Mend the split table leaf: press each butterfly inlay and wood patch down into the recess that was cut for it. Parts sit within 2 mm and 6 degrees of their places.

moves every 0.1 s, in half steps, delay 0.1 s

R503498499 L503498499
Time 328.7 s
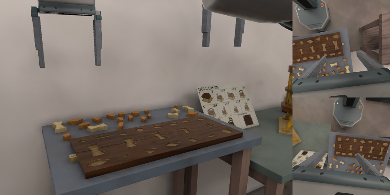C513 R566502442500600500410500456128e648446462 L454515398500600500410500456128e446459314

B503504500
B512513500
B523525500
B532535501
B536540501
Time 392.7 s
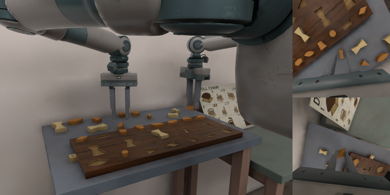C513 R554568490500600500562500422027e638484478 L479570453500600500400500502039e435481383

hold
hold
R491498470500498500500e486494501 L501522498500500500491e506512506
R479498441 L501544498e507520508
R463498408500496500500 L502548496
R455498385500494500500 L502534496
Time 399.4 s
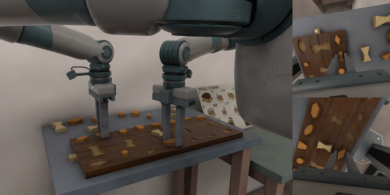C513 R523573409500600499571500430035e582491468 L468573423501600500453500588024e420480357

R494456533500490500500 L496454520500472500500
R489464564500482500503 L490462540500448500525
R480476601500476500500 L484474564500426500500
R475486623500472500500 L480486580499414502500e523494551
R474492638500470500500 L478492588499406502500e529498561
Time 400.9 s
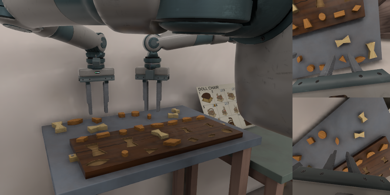C513 R509567474501600498596499473038e593485473 L456567464501600500410500457049e435480384

R492512541 L493510526501466503500
R495506518
R499502506 L502500505
hold
hold
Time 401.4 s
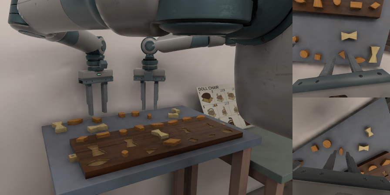C513 R506570484500600499598500482038e590488472 L454570470500600499424500435049e439482388

L501498498
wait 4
L501496498
hold
hold
R501522498500500500491 L502522496500500500492
R501544498 L502544496
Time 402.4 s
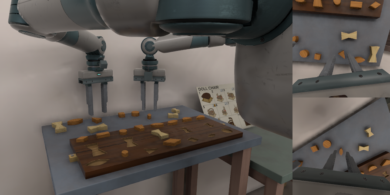C513 R506570484500600500598500482029e590488472 L454570470500600500424500435049e439482388

R501548498 L502548496
R503534499 L501534498e509520509
hold
R503502499500500500478
L503498499502500501475
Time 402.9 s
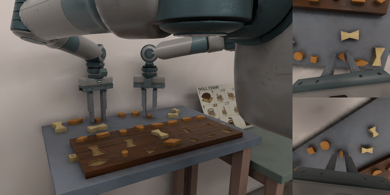C513 R506577484500600500598500482016e589492471 L453577470500600499424500435041e439486389

hold
hold
R503496499 L503494499500500500500
R504478497 L504476497
R508456493500502500500 L506456492500506500500
R524442472500512500500e528464511 L519444474500526500500
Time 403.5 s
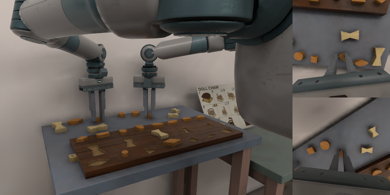C513 R506576484500600499598499482016e589492471 L454576470500600500424500435028e439485389

R545442449500524500500e545460517 L536444449500548500500
R569456421500532500500e567464522 L554456424500570500500
R586470407500538500500 L565470408498582499500
R594484396498540499500 L572484398498586499500
R599492392498542499500 L576490395498588499500e471486457
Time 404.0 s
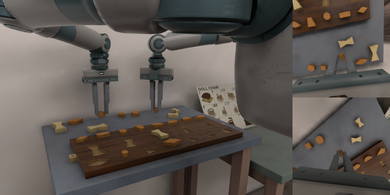C513 R515567474500600501594501467016e599484475 L460567460499600501407500463028e434479382

R599498390496544498500 L577496394498588499500
R600500388496544498500 L577498394498590499500
R599500390496544498500e559498509 L578498392498590499500
R599500390498542499500e552498505 L575498393498590499500
R599500390498542499500 L576498391498590499500
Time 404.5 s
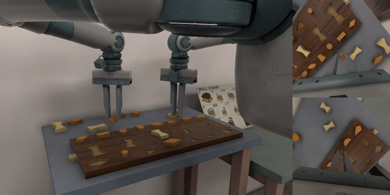C513 R534566453500600500581501441016e614484478 L475566440500600501403500523028e428476373

R599500392498542499500 L575498393498590499500e491494484
R588502402498540499500 L575498393498590499500e494496490
R573502419498534499500 L575498393498588499500e497492496
R551502443498524499500 L575500393498588499500
R530502464498514499500 L574500395498588499500
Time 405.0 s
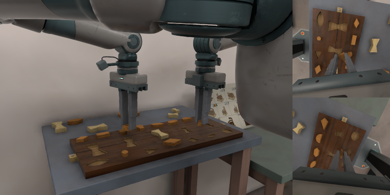C513 R552566433499600500562501421016e623484478 L490566419500600500434500575028e426475369

R517500482 L568502407498582499500
L556502421498572499500
L538502446500552500500
L525500466500532500500
hold
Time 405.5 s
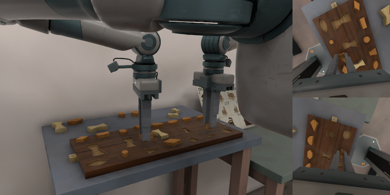C513 R556567429500600499557500418016e624485478 L503566401500600500485500599028e427476372

hold
hold
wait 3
R499498497
L501500498
hold
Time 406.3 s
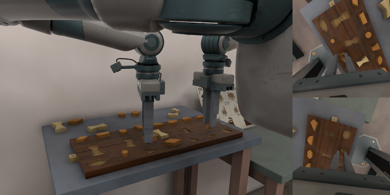C513 R556567429500600499557500418016e624485478 L504567400500600500489500599028e428476372

hold
hold
R507508490 L507508490
R514516482 L513516484
R515524481 L514524482
R512526486 L509524487
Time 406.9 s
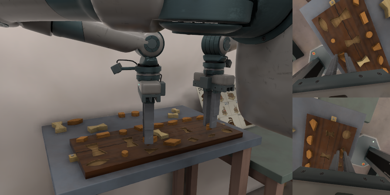C513 R557568428500600499557500418016e623486478 L505568399500600500489500599028e428477373

R507526490 L506524492
R505524496 L503524495e501516503
R503522499e503516499 L502524496e501512503
R503522499e499518497 L499522497
R503524499e499518497 L499528497
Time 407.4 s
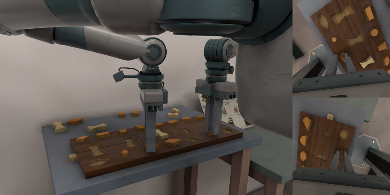C513 R558573426500600499557500418016e624490478 L506572397500600500488500599028e428481374

R503526499e502524496 L499532497498500499500
R502524501 L498532499
R503522499 L499522497
R503514499 L501514498
R501504498 L501504498
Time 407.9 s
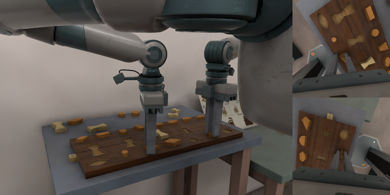C513 R558574426499600500557500418016e624491478 L506574397500600501488499599028e428481374

R501502498 L501502498
hold
hold
hold
R501500498500500500510 L501500498500500500510
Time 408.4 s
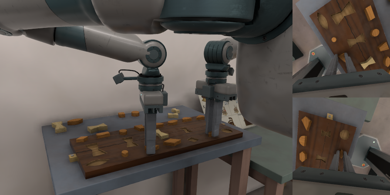C513 R558574426500600500557500418016e624491478 L506574397500600500488500599028e428481374

R501498498500500500508 L501500498500500500508
L501498498
R501492498 L501492498
R501476498 L501476498500498500500
R500460504500502500500 L499460506500494500500
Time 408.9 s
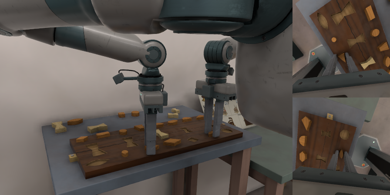C513 R558573426500600499557500418024e624491478 L506573397500600500488500599036e428481374

R493456530 L490456531500478500500
R487464559500504500531 L481462560500460500511
R478476592 L471476593500444500500
R472486612500504500500 L465484617500434500500
R468492624500504500500 L461492629500430500500
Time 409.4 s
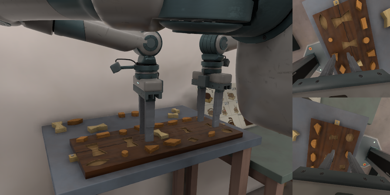C513 R555566438500600499555499417055e628485478 L502566410500600500462500593047e428476374

R467496630 L458496634500428500500e517500527
R467498630502504501500e508490502 L456498633502426501500e524500536
R469498631502506501500 L455498635502426501500e529502540
R469498631 L458498634502426501500e531508544
R469498631503506499500 L458498634502426501500e537508549
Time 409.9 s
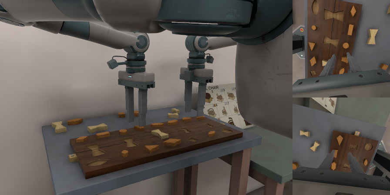C513 R549566462500600499553499415055e631483478 L494566434501600499425501567047e432476379

R466498632 L457498636504426502500
R467500630502504501500 L457498636504426502500
R467502630502504501500 L455498635504428502500
R468506628502504501500 L456500633502428501500
R471514614502504501500e445514498 L456502633502428501500e572522570
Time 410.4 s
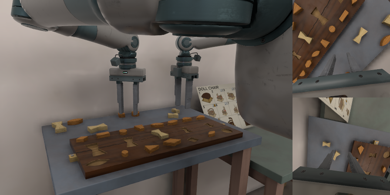C513 R542566488500600499550499414055e626484478 L485566461500600500402500522047e440478390

R477518594503504499500 L458506630502428501500e580524572
R484516564 L462512618504432502500e582526571
R491512538 L469518597504440502500
L479518566504456502500
L486512538
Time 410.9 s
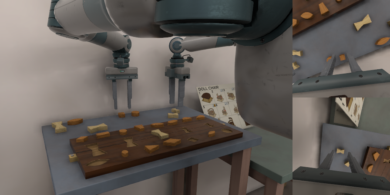C513 R538570504501600499549499413055e617486478 L477568485501600500403501475047e454482403

L493506517502488501500
hold
hold
L501500498
hold
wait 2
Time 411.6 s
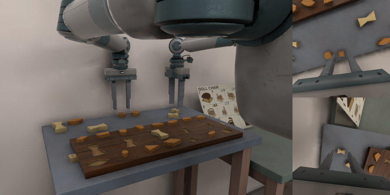C513 R538570504501600500549499413055e617487478 L476570489500600500405500468047e459485406

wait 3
R501522498500500500492 L500522496500500500492
R501544498 L500544496
R501548498 L500548496
R499534497 L499534497
R499514497501500503500
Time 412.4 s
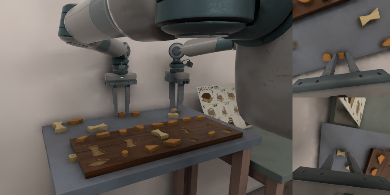C513 R538576504501600499549499413047e617490478 L476576489500600500405500468039e459488406

R500504496502500501475 L501502498502500501475
hold
hold
hold
R501494498 L499494497
R501476498 L500476496
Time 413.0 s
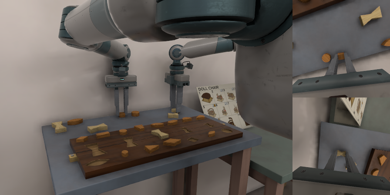C513 R538577504500600500549500413033e617491478 L476577489500600501405500468025e459489406

R504456493 L505456491500504500500
R513444471e519468503 L523442474500514500500e486460492
R526444443500496500500e537466504 L542444450500524500500
R538456416e553470503 L565456424500534500500
R548470397497492501500e560480502 L579470406498538499500
